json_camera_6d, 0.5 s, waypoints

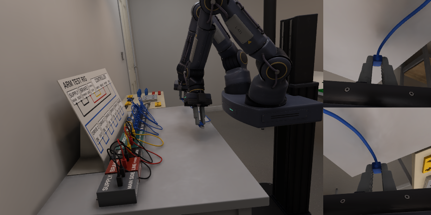R 138 -64 1374, 3 73 68, -97 -14 19, 15. L 161 60 874, 7 96 -26, 95 2 30, 15. Base. Camera 371, -10 -96 -25
{"right": {"position": [0.138, -0.064, 1.374], "rotation": [-0.237, 0.667, -0.706, -0.971, -0.142, 0.191], "gripper": 0.015}, "left": {"position": [0.161, 0.060, 0.874], "rotation": [-0.290, 0.271, 0.918, 0.955, 0.015, 0.298], "gripper": 0.015}, "base": [0.000, 0.000, 0.000]}

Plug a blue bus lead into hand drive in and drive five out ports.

{"right": {"position": [0.071, -0.094, 1.378], "rotation": [-0.645, 0.254, -0.721, -0.749, -0.397, 0.530], "gripper": 0.000}, "left": {"position": [0.089, 0.005, 0.969], "rotation": [-0.666, -0.070, 0.743, 0.738, 0.083, 0.669], "gripper": 0.000}, "base": [0.000, 0.000, 0.000]}
